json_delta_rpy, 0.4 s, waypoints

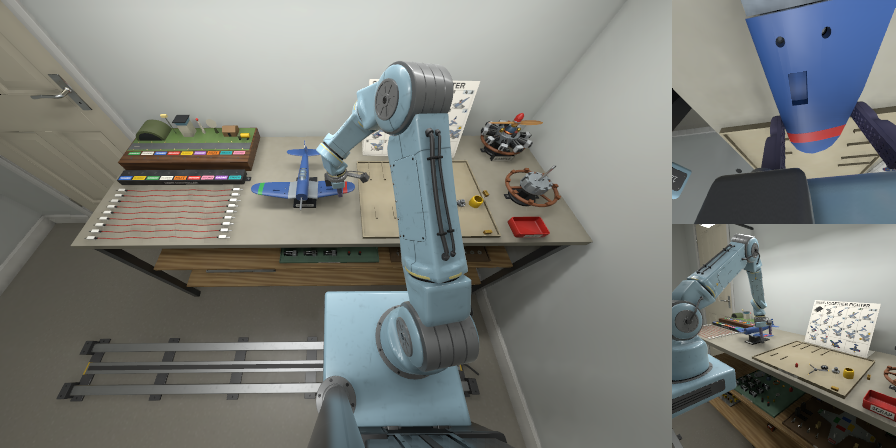R 542 165 83, 0 -12 -99, 100 5 -1, 66. Base. Camera 9 184 722, 53 0 -85, -1 -100 0

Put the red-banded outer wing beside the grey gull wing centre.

{"arm": {"position": {"x": -0.1, "y": 0.4, "z": -6.8}, "rotation": {"roll": 0.0, "pitch": -0.1, "yaw": 0.0}, "grip": 0.78}}
